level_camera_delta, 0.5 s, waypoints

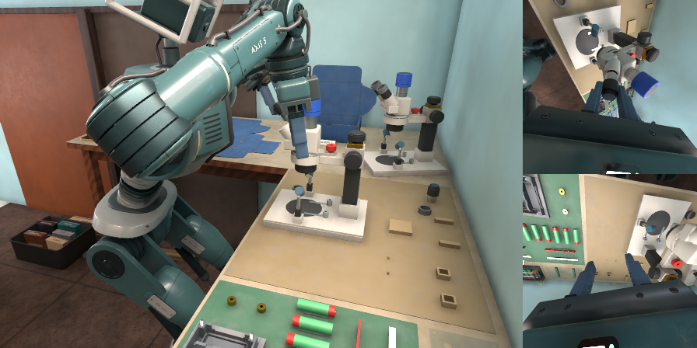R 65 218 604, 17 98 0, -3 0 100, 54. L 40 206 843, 37 76 -53, 62 -63 -47, 27. Base. Camera 472, 0 41 91, 100 1 0

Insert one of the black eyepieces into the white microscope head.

R501499501500501500500 L506506498500500500474 B500500500
